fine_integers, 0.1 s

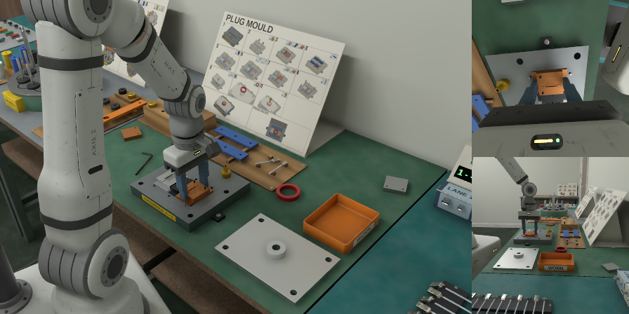R 351 185 47, 0 0 -100, -97 -23 0, 50. Camera -23 -626 729, 43 71 -56, 84 -54 -4
35092,18472,4718,24611,-19514,-23,4995

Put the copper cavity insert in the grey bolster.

35086,18575,4501,24613,-19517,-21,4006
